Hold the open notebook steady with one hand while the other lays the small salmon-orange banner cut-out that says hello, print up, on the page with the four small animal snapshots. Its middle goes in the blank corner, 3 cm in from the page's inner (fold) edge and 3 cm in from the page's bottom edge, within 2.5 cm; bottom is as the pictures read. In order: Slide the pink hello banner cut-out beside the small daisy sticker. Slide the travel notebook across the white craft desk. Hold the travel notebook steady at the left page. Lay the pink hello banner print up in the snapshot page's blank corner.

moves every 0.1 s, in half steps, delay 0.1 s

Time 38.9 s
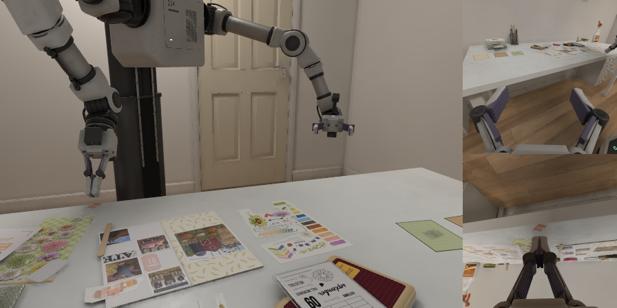C516 R426567414505578438600501508000e404459409 L582556515475507404403500525096e559484580

R503514494496526498500
R502516496496524500500
R500516500498516500500 L498498504
R498514500
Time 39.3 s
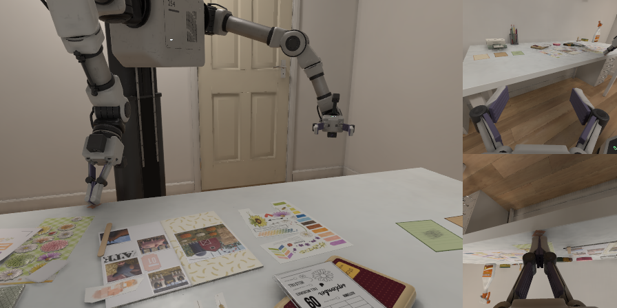C516 R426571413495577436600500492000e425460409 L583556514475507404403500525096e559484580

R494508502502496500500
R490508505502490500500
R484508505502484502500
R481508508502482502500
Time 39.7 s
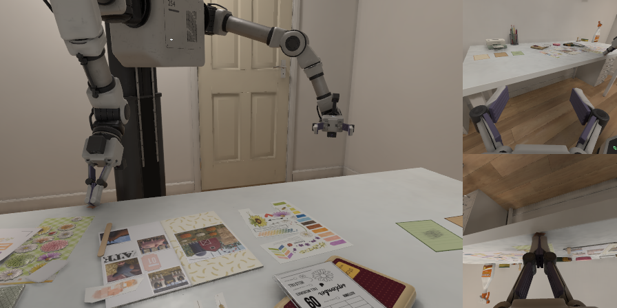C516 R426571413498576435600499496000e427462410 L583556515475507404403500525096e559484580

R479508508502482502500
R480508506502486502500
R488502503504492502500
R492494503 L500498500
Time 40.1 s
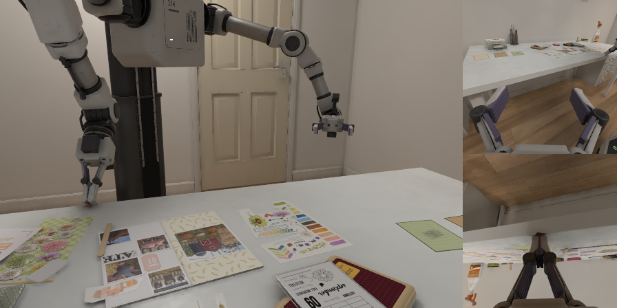C516 R423571414505576435600500507000e417463409 L582556515475507404403500526096e559484580

R497478508
R499466516
R499472514 L498498504
R499486508
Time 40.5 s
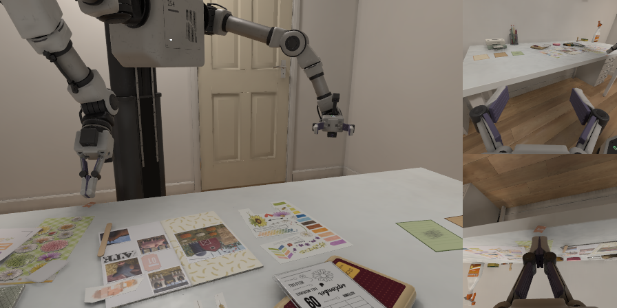C516 R423567416504577437600500507000e405461409 L582556515474507404403500526096e559484580

hold
hold
hold
hold
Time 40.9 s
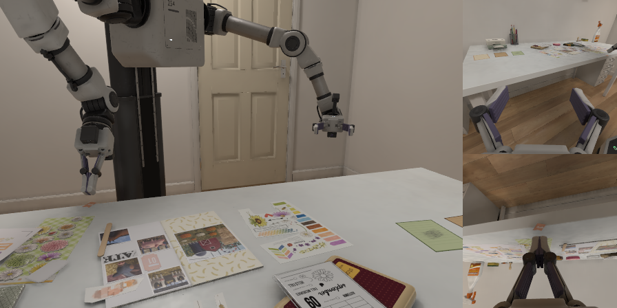C516 R423566416505577436600500508000e402460410 L583556515475507404403500525096e559484580

R515496487500494500500
R536496469500488500500
R556494451500484500500
R569492438498482498500
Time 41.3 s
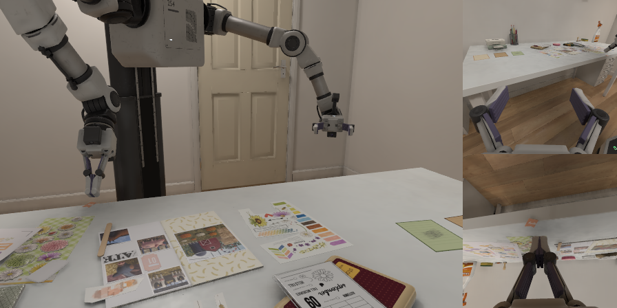C516 R428566412508577437599500513000e400459410 L582556515475507404403500525096e559484580

R577490432498482498500
R579488431500482500500
R579488431500482500500
R577490432500484498500
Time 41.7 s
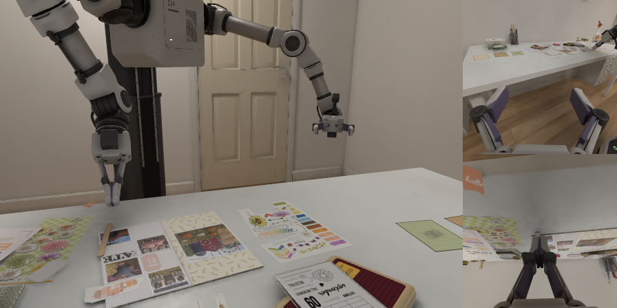C516 R444565397516577438597501526000e408453409 L582556515475507404403500525096e559484580

R579490431500484498500
R579490431500484500500
R577492432500484500500
R577494432500484498500
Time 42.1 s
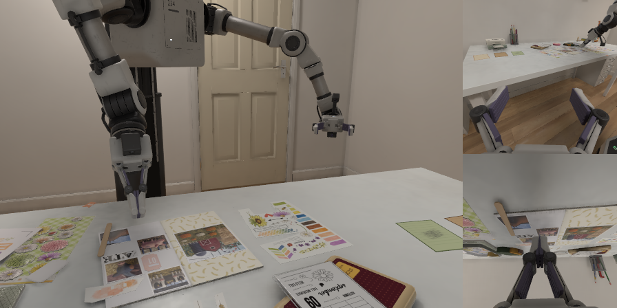C516 R461563381523577440593501537000e422447410 L582556515475507404403500525096e559484580

R579496431500482498500
R577498432500482500500
R575502436500482500500
R568504442500482500500
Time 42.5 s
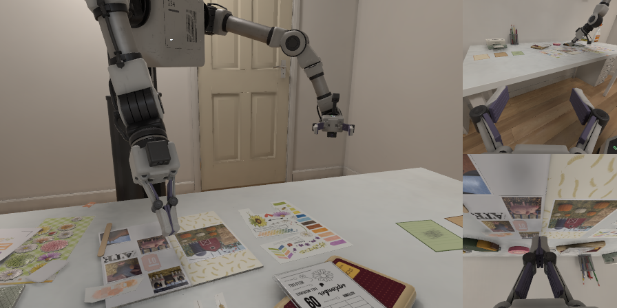C516 R477564365531577444588500548000e437447412 L582556515475507404403500525096e559483580

R552506454500484500500
R534508469500488500500
R515504487
hold
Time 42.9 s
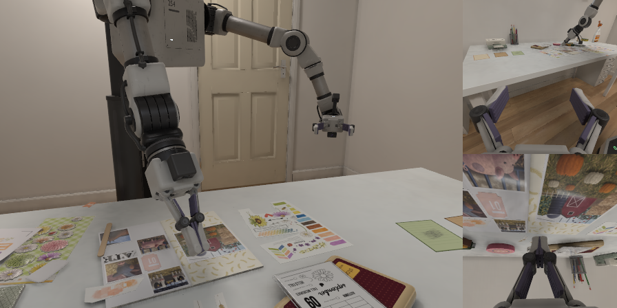C516 R488566356536577448582500557000e446453415 L582556515475507404403500525096e559483580

R498498504498498498500
hold
R498498502500500500500
hold
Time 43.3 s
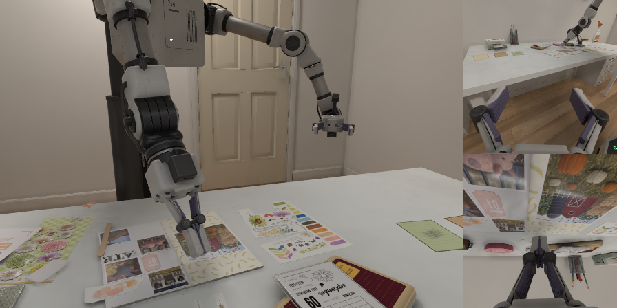C516 R488566356537577447582500557000e447454415 L582556515475507404403500525096e559483580

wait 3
R500496504
hold
R500494504
hold
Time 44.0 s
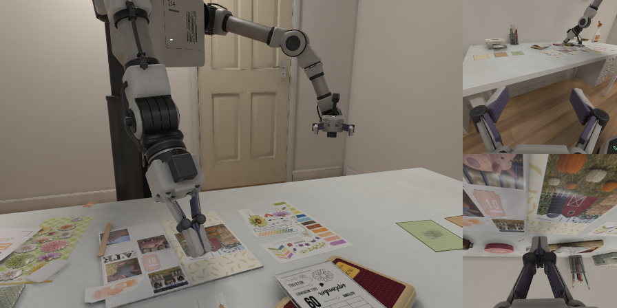C516 R488566356537577448582500557000e447453415 L582556515475507404403500525096e559483580

hold
hold
R502506498
R506516496
R508520495
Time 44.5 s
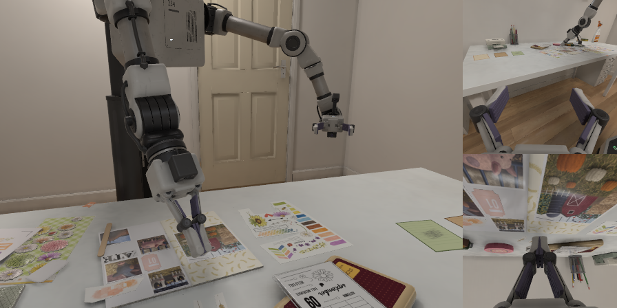C516 R488566356537577448582500557000e447454415 L582556515475507404403500525096e559483580

R504518500
R502514500
R500510502
hold
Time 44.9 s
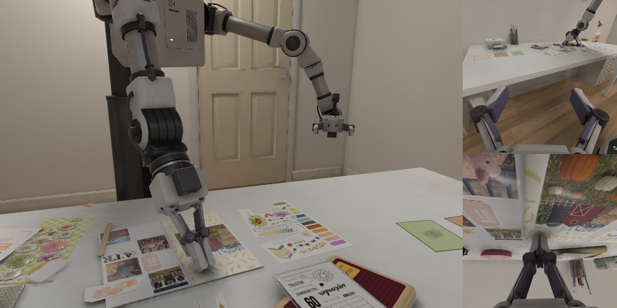C516 R489570355537577448582500557000e450459416 L582556515475507404403500525096e559483580

hold
hold
R495506518
R491506537
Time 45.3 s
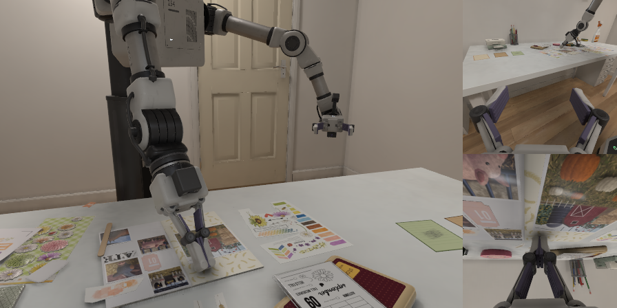C516 R489570355537577447582500557000e451459416 L582556515475507404403500526096e559484580

R484506555
R481506568
R481506568
R481506568
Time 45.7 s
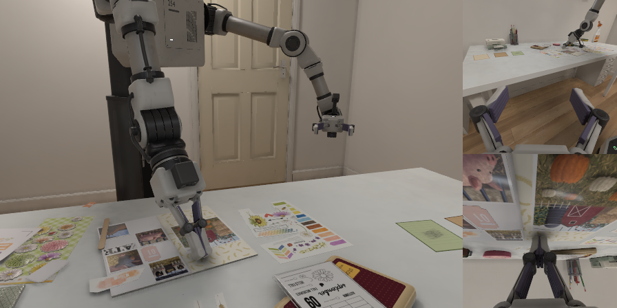C516 R487570364537576446582500557000e450456416 L582556515475507404403500525096e559484580

R481506568
R480506570
R480506570
R481506568
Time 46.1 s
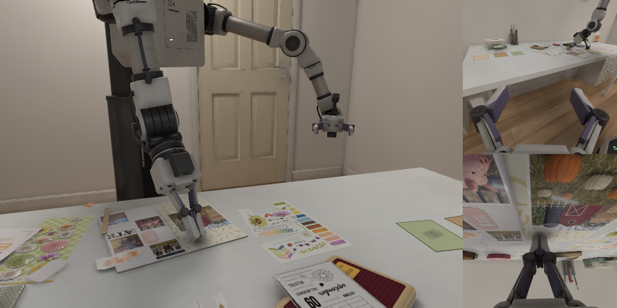C516 R484570378537576446582500557000e449452416 L582556515475507404403500526096e559484580

R481506568
R481506568
R481506568
R481506566
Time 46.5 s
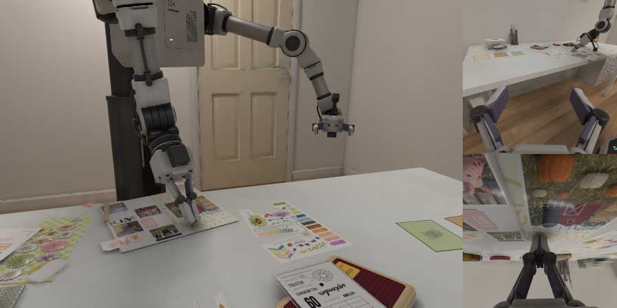C516 R481570391537576447582500557000e450451416 L582556515475507404403500526096e559484580

R483506564
R485506559
R486506547
R491506535
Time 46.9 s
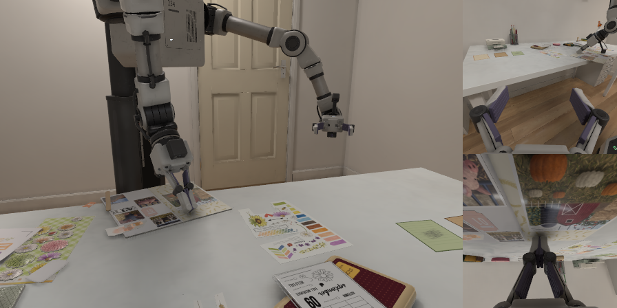C516 R478570404537576447582500557000e455452418 L582556515475507404403500525096e559484580

R504506524
R521506516
R539506517
R554506520
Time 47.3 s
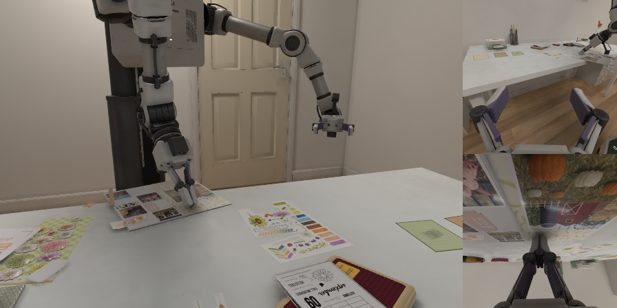C516 R479570409537576447582500557000e459452420 L582556515475507404403500525096e559484580

R562506521
R566506523
R570506522
R568506523
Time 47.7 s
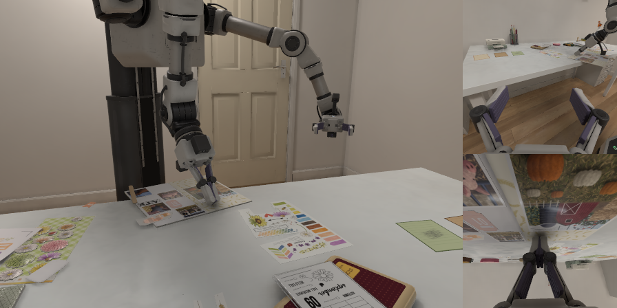C516 R491570413536577447582500557000e474451430 L582556515475507404403500525096e559484580

R566506521
R560506519
R547506516
R533506511
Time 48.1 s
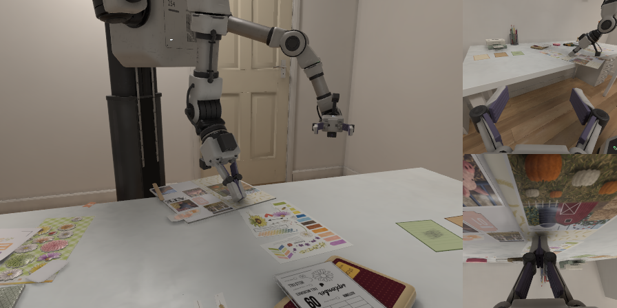C516 R504570417536577447582500557000e485450441 L582556515475507404403500525096e559484580

R517506507
R506506502
hold
hold
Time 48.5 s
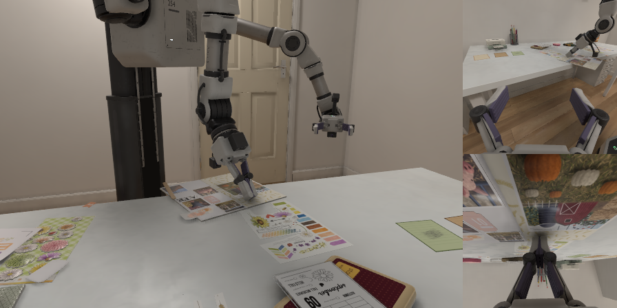C516 R509570418537577447582500557000e488450445 L582556515475507404403500525096e559484580

R508506501
R514506505
R516506505
R512506505
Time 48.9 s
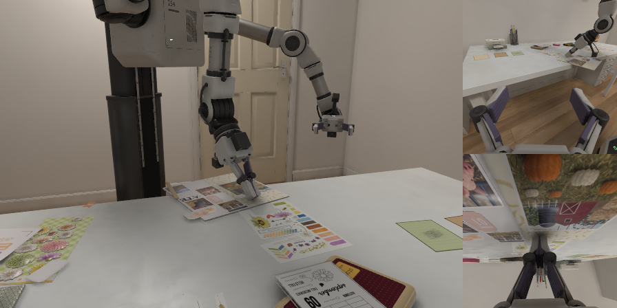C516 R511570419537577447582500557000e489450446 L582556515475507404403500525096e559484580

R508506503
hold
hold
hold
L489502491503502508496
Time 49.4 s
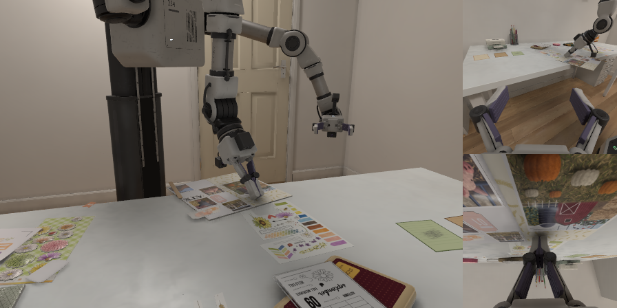C516 R513570419537577447582500557000e490450447 L582556515475507404403500525096e559484580

L478508482505502516488
L466512473506502524500
L457514465508504529491
L453514462511506533500
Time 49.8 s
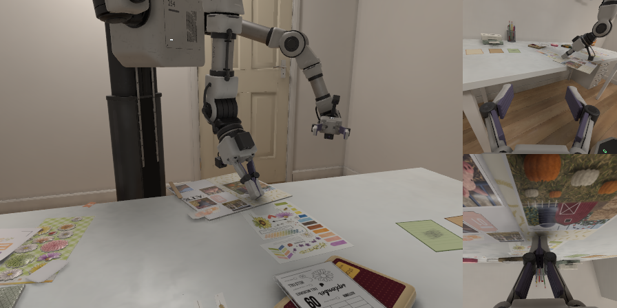C516 R513570420537577447582500557000e490450447 L578558511473507404404489527084e558485577

L451514462511504533491
L449516464511504533500
L449516464511504533492
L447516464513506533500
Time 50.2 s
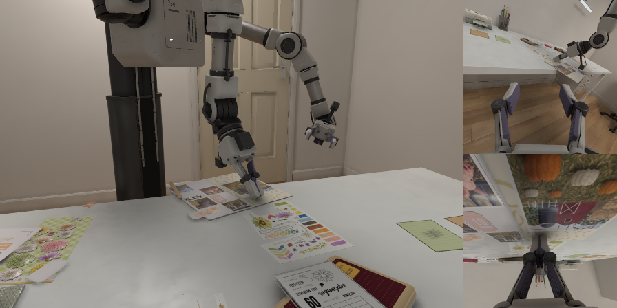C516 R513570420537577447582500557000e490450448 L568561503467507406411464528066e554487571

L445514466513506533492
L445514466513504533500
L445514466513504533492
L443514467513506533500
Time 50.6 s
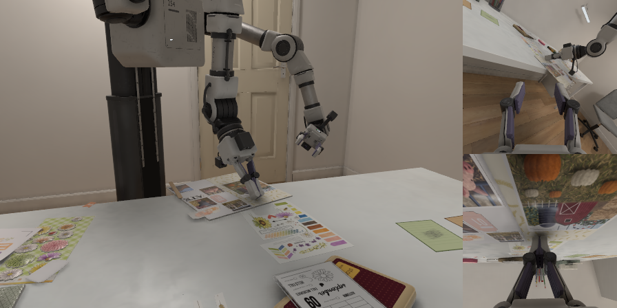C516 R513570420537577447582500557000e490450448 L557564496462508408424441527050e550489565

L441514467513506533492
L439514467515504533500
L441516471515504531493
L439516471515504531500
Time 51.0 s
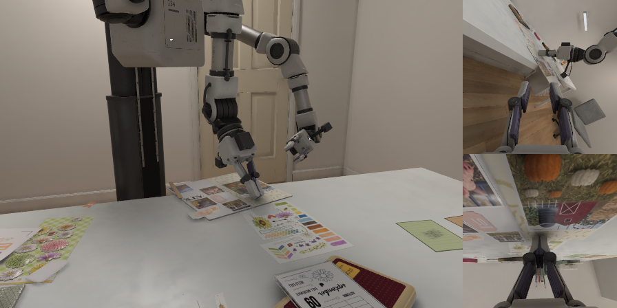C516 R513570420537577447582500557000e490450448 L545568489457507410441422522033e544492559

L439514471515506531500
L437512471515506533500
L438514473515504533500
L438512473515504531500
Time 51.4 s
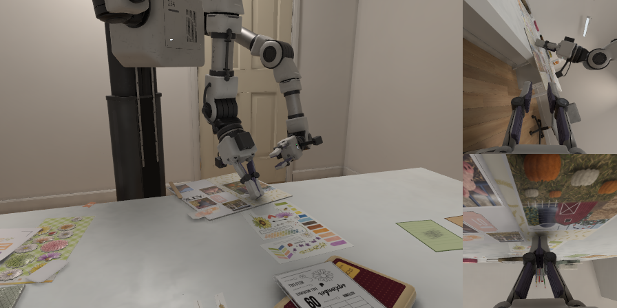C516 R513570420537577447582500557000e490450448 L532571482452506413463408514026e538495554

L436512473517506531500
L436510475517506531500
L438510477514504529500
L450508482512504523500
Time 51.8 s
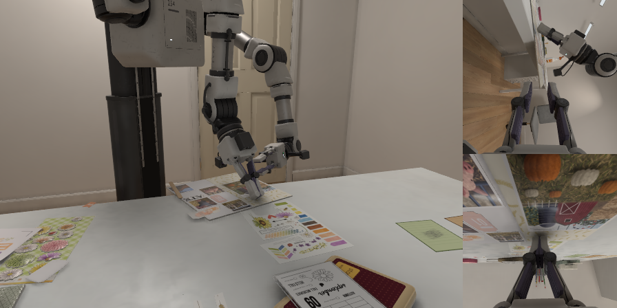C516 R513570420537577447582500557000e490450448 L518574477447505415485401504026e531499549

L463504485509504517493
L473502484
L480500480502500502492
L486498479
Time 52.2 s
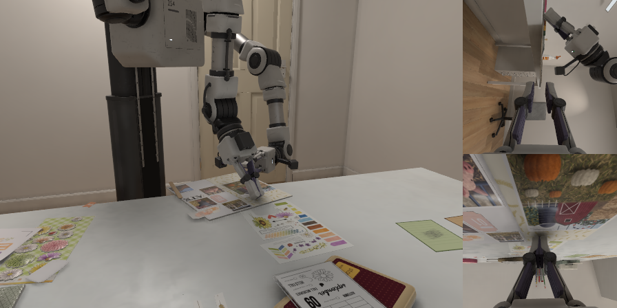C516 R513570420537577447582500557000e490450448 L509575473445503417498400497019e527501547

L486498481
L491498489
hold
hold
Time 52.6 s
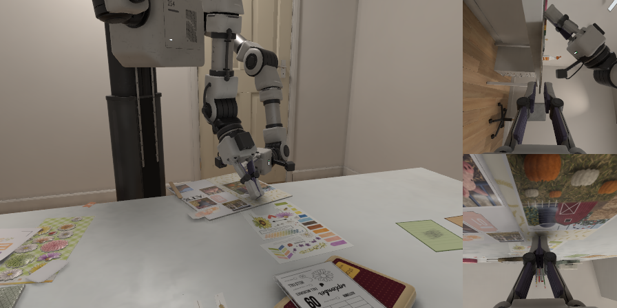C516 R513570420537577447582500557000e490450448 L507575469445504417498400497014e524502545

L500500502500500500486
hold
hold
hold
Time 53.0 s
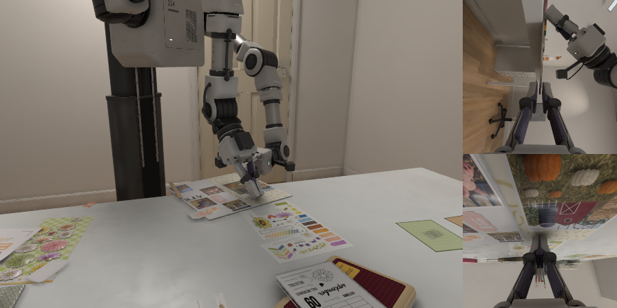C516 R513570420537577447582500557000e490450448 L507575469445504417498400497001e524502545

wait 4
L498498504
hold
hold
R498496500
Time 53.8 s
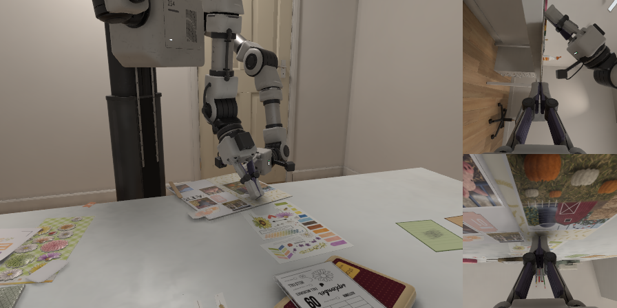C516 R513570420537577447582500557000e490450448 L507575468445504417498400497001e524502545

R498488500500500500500
R496480502497506492500
R491476507497512484500
R481476512496518476500
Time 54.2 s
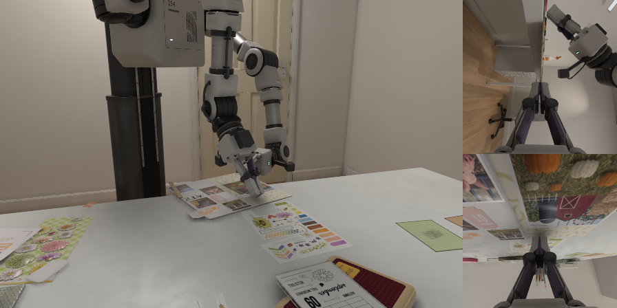C516 R513569419538576447583498556000e490449447 L507575469445504417498400497001e524502545

R475476512496520472500
R465478513496522470500
R459480511496522470500
R451484510494522470500
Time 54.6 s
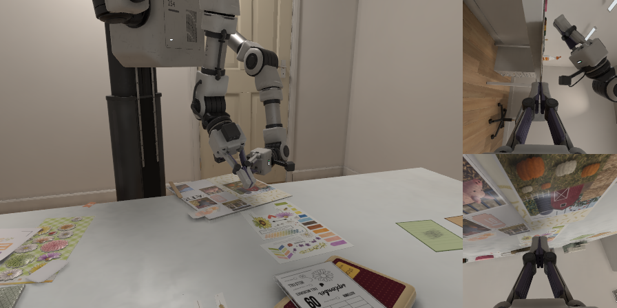C516 R507564422543567439588483544000e490449448 L507575469445504417498400497001e524502545

R443486511494522470500
R437488509496522470500
R430490508496524470500
R424492508494524470500
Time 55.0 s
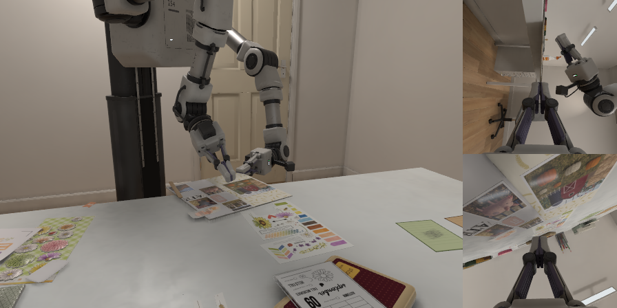C516 R496561424545556430589466531000e490456446 L507575469445504417498400497001e524502545

R422496508494522470506
R418498507494522470500
R416500505494524470508
R416502505494524470500
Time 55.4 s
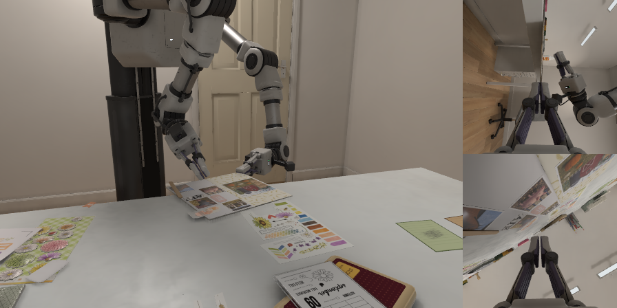C516 R480560425544544422584448518002e487469443 L507575469445504417498400497001e524502545

R416502505496522472503
R420504505502522478500
R424504502511522483504
R430504502517520485500
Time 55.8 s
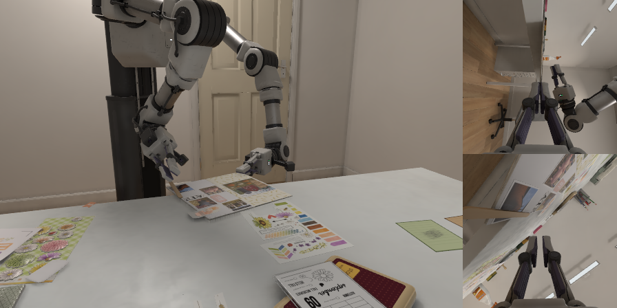C516 R463561426538535414574433505009e481482440 L507575469445504417498400497001e524502545

R434504501517520487504
R436504501517522487500
R438506501515522485503
R440508501513522485500
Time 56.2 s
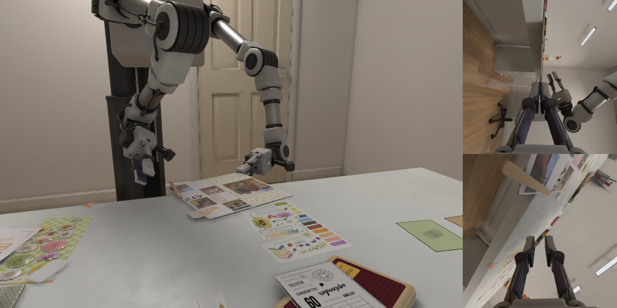C516 R449562426529542414565426485017e472484433 L507575469445504417498400497001e524502545

R442508501511524483503
R444510501509526481500
R446512502505526482503
R450512502498526480500
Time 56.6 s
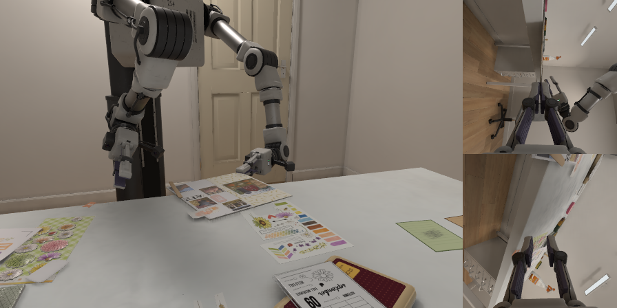C516 R437564426520546414551420469023e465488429 L507575469445504417498400497001e524502545

R454512500494524478500
R460514499490524479500
R466514501484524479500
R474514502478520482500
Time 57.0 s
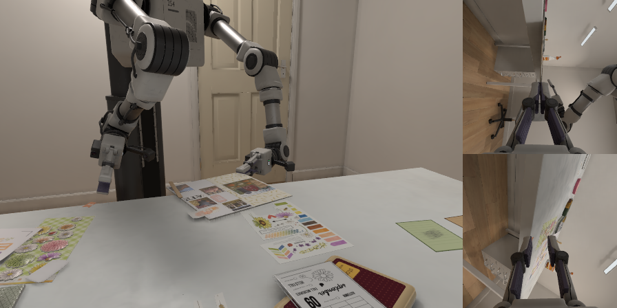C516 R427567425511541410532412464026e464496432 L507575469445504417498400497001e524502545

R480514502474518482500
R486512501473516484500
R490512501471514486500
R492512501471512486500
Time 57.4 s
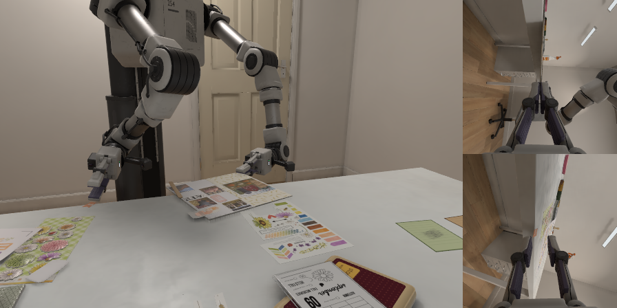C516 R422571425503524403516404477026e468507442 L507575469445504417498400497001e524502545

R492514501473514484500
R496512502483514483500
R498512502493512485500
hold
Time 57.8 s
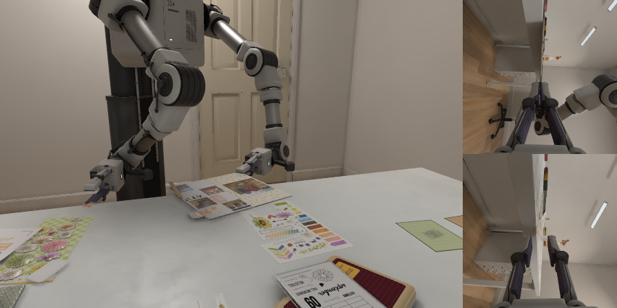C516 R421574425496506400503400494026e469515450 L507575469445504417498400497001e524502545

R500502500500504496500
hold
R500498502
R500498502500500502491
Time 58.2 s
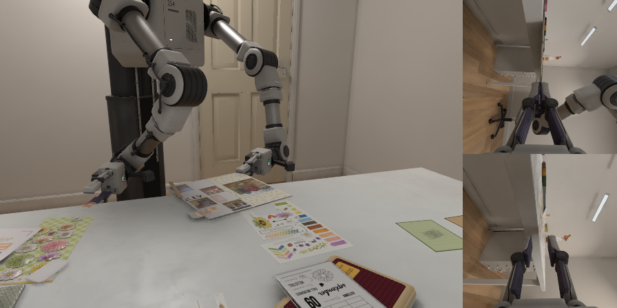C516 R421575424492505400499400495026e470515451 L507575469445504417498400497001e524502545

R501498492
R505498482500500500488
R505498482
R505498486
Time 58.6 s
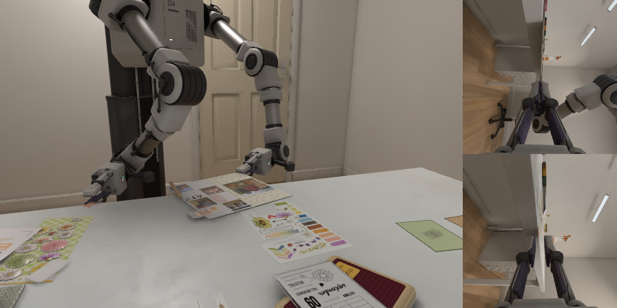C516 R421575422492505400499400495014e469514449 L507575469445504417498400497001e524502545

hold
hold
R500498502
R500498502500500500486
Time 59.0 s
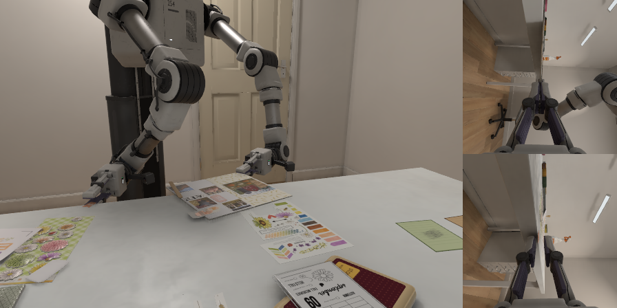C516 R422575420492505400499400495014e469512448 L507575469445504417498400497001e524502545

hold
hold
hold
hold
